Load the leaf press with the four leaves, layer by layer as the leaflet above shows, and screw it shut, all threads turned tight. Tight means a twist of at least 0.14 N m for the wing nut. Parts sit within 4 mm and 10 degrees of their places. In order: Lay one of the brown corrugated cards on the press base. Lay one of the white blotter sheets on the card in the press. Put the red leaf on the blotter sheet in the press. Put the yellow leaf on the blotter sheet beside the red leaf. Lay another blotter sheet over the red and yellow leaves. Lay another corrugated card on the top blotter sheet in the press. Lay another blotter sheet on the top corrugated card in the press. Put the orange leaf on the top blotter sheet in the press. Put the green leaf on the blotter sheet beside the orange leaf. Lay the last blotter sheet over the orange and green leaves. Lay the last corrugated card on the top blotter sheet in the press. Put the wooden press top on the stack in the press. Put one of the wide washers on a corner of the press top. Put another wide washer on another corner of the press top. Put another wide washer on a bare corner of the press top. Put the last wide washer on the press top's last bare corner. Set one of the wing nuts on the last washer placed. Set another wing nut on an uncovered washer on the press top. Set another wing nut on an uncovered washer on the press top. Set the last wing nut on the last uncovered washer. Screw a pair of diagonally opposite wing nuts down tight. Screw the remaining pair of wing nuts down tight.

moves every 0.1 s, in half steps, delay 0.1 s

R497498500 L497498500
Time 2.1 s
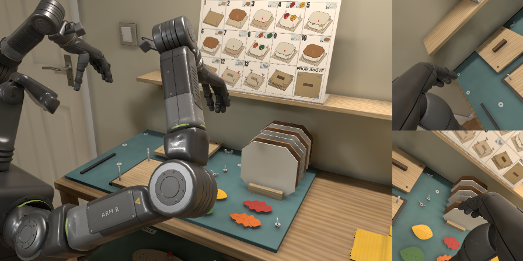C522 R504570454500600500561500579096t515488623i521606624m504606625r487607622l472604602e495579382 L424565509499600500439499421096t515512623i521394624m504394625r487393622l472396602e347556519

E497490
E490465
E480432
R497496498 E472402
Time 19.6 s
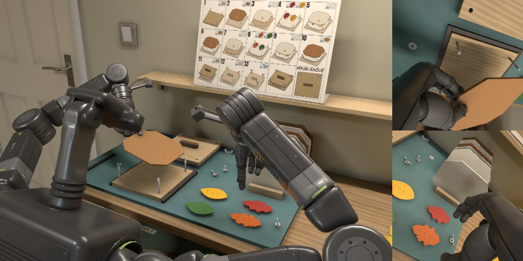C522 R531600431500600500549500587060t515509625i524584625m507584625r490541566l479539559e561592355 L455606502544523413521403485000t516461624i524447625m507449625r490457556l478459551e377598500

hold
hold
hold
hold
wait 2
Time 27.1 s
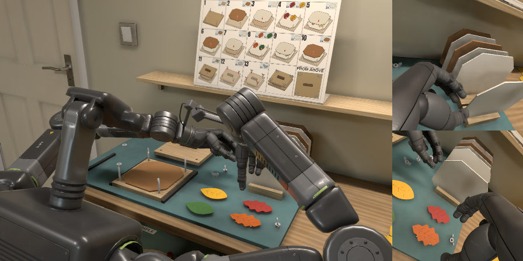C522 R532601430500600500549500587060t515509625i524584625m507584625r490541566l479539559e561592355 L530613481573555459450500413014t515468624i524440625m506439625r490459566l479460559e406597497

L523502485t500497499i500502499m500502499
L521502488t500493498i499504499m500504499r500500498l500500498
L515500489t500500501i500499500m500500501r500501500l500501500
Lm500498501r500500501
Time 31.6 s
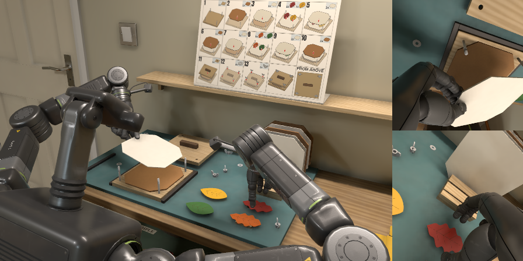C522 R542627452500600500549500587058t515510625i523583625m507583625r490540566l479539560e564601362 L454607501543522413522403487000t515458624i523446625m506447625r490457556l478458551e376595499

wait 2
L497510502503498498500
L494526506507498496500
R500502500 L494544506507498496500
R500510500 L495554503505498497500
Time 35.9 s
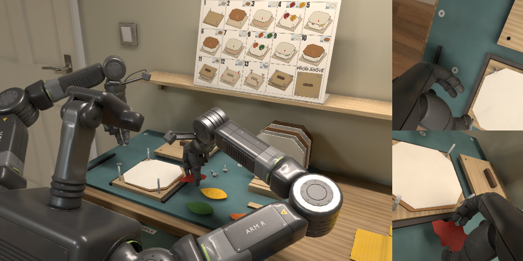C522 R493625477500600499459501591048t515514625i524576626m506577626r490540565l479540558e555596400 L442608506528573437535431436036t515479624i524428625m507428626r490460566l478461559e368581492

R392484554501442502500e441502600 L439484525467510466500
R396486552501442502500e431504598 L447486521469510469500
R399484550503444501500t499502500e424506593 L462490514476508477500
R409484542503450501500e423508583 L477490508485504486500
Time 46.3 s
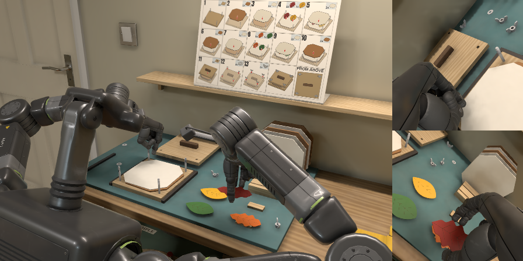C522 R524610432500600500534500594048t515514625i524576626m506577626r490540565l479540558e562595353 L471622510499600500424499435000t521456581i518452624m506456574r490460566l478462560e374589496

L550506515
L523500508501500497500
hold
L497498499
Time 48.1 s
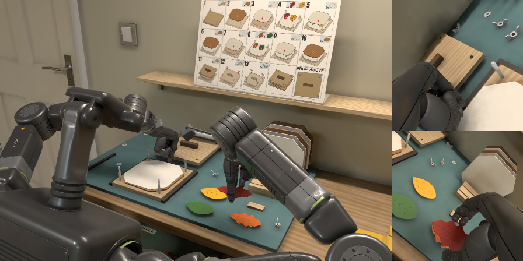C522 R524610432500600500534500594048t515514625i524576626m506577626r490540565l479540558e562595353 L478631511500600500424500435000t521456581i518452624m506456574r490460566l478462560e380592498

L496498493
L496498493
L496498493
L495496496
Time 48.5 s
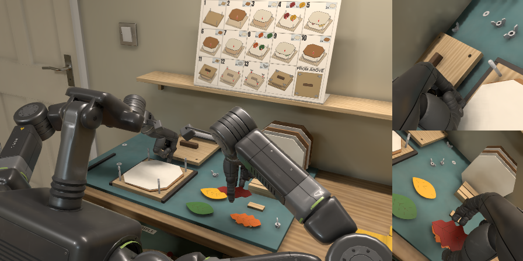C522 R524610432500600500534500594048t515514625i524576626m506577626r490540565l479540558e562595353 L477631510500600500424500435000t521456581i518452625m506456574r490460566l478462560e379592498

hold
hold
hold
L500498500
L501496502
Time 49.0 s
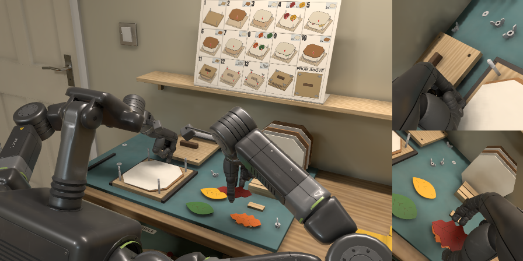C522 R524610432500600500534500594048t515514625i524576626m506577626r490540565l479540558e562595353 L477631510500600500424500435000t521456581i518452625m506456574r490460566l478462560e379592498

L500486504
L500474504
L499456503e508476493
L500446500500500500500
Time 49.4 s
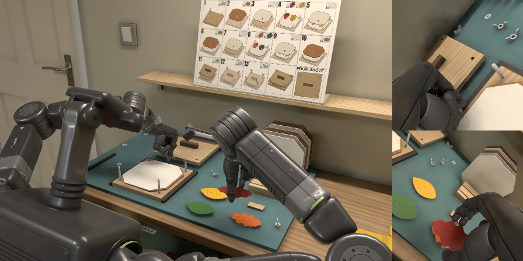C522 R524610432500600500534500594048t515514625i524576626m506577626r490540565l479540558e562595353 L478626511500600500424500435000t521456581i518452625m506456574r490460566l478462560e380590498

L497450499
L497464499
L497480499
hold
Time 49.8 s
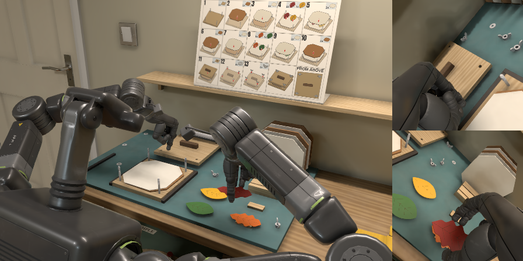C522 R524610432500600500534500594048t515514625i524576626m506577626r490540565l479540558e562595353 L478618511500600500424500435000t521456581i518452625m506456574r490460566l478462560e381587496

hold
L486492499500498500500
L469488499500494500500
L443480500500488500500
L419474499500484500500
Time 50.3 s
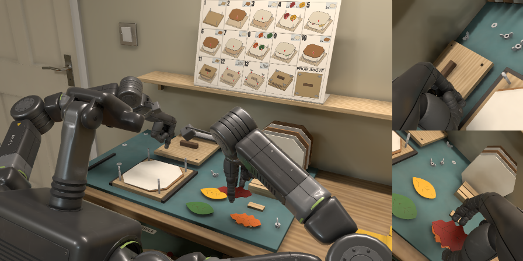C522 R524610432500600500534500594048t515514625i524576626m506577626r490540565l479540558e561595353 L474617511500600500426500433000t521456581i518452625m506456574r490460566l478462560e376586496

L403468499500480500500e423492481
R497498499499500498500 L396466499500478500500
L394464500500478500500
L396466499498478501500
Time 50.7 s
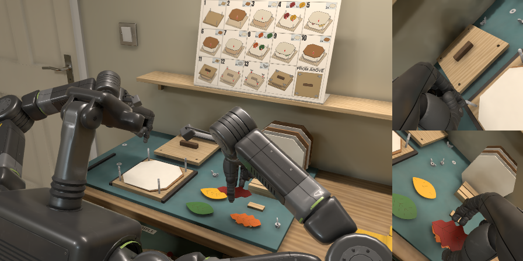C522 R524610432500600500533500594048t515514625i524576626m506577626r490540565l479540558e561595354 L454611511500600500436501423000t521456581i518452625m506456574r490460566l478462560e359586491

L402468500498478501500
L412470499498480501500
L435476498501486502500e460500479
L458484498501492502500
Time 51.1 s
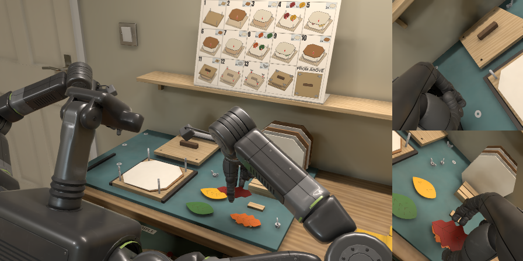C522 R524610432500600500534500594048t515514625i524576626m506577626r490540565l479540558e562595354 L434605511501600500449500414000t521456581i518452625m506456574r490460566l478462560e347587486

L479492500
R499498498
hold
hold
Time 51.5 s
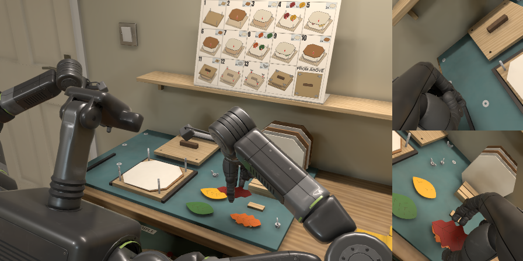C522 R524610432500600500534500594048t515514625i524576626m506577626r490540565l479540558e562595354 L430603511500600500450500413000t521456581i518452625m506456574r490460566l478462560e346587485

hold
Lt499500506i499491502m500500504
Lt498507527i499474505m499495523
Lt496530542i501456503m499472544
Lt495553533i503452498m500448542l501499500
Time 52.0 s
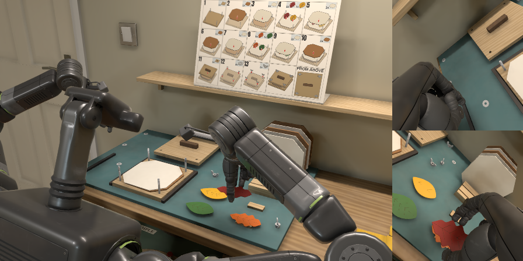C522 R524610432500600500534500594048t515514625i524576626m506577626r490540565l479540558e561595354 L431603511500600500450500413000t520458600i517436628m505455591r490460566l478462560e346587485

Lt496546514i504471497m501450524
Lt498526500i503483496m501466506
Lt499510498i504493498m501484500
Lt500504499
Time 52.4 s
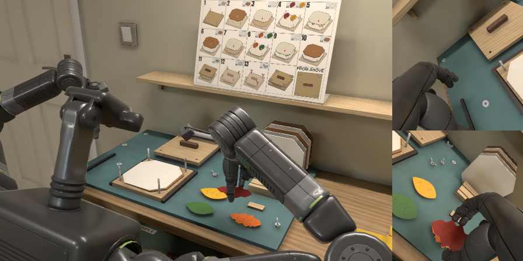C522 R524610432500600500534500594048t515514625i524576626m506577626r490540565l479540558e561595354 L431603511500600500450500413096t515510624i521396625m506398626r490460566l479461560e346587485

hold
R497498499500498500500
R489500509500492500500
R475502521500486500500
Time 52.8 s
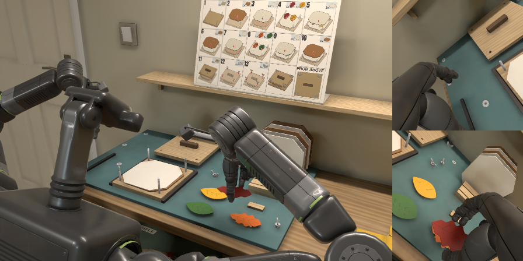C522 R524610432500600500532500595048t515514625i524576626m506577626r490540565l479540558e562595354 L431603511500600500450500413096t515512623i524394624m506394625r490460566l479461560e346587485

R455506542500474500500
R437508559500462500500
R424510573500452500500
R417512577501448502500e492484587
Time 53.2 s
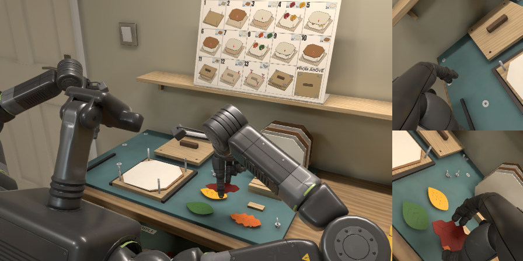C522 R513611442500600499511501599048t515514625i524576626m506577626r490540565l479540558e561592367 L431603511500600500450500413096t515512623i524394624m506394625r490460566l479461560e346587485

R415512578503448501500e487486590
R415512578503448501500
R418512578501448502500
R416512579501448502500
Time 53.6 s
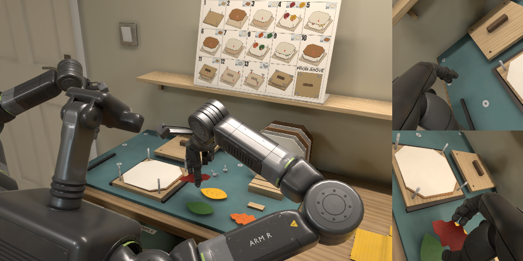C522 R496614459500600500474500596048t515514625i524576626m506577626r490540565l479540558e558590388 L430603511500600500450500413096t515512623i524394624m506394625r490460566l479461560e346588485

R416512579502448499500e460506605
R418512578502448499500
R417510577501448502500
R419514576501448502500
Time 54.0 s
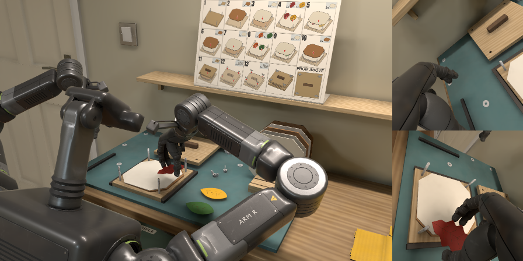C522 R479617476501600499440501580048t515514625i524576626m506577626r490540565l479540558e548592410 L430603511500600500450500413096t515512623i524394624m506394625r490460566l479461560e346587485

R422512574503450501500 L501498497
R432510566503456501500e430518579
R447506548501468502500
R467502530501478502500
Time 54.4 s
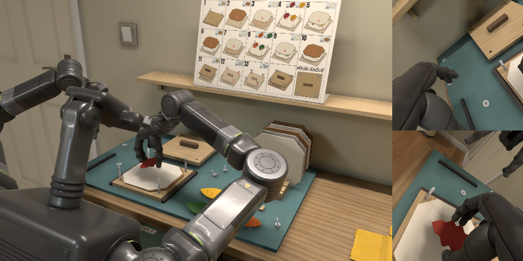C522 R463620491500600499416500555048t515514625i524576626m506577626r490540565l479540558e533596427 L430604511500600500450500413096t515512623i524394624m506394625r490460566l479461560e346587485

R486500512
hold
R501498497502500499500
hold
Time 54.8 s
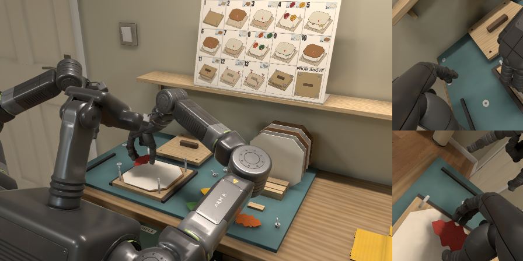C522 R460621494500600500413500549048t515514625i524576626m506577626r490540565l479540558e531597429 L430603511500600500450500413096t515512623i524394624m506394625r490460566l479461560e346587485

hold
hold
hold
R503496496
hold
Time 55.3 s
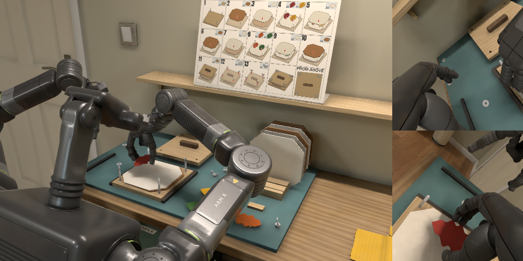C522 R460621494500600500413500549048t515514625i524576626m506577626r490540565l479540558e531597429 L430603511500600500450500413096t515512623i524394624m506394625r490460566l479461560e346587485

hold
hold
R501504497
R501512497
R501522497500498500500
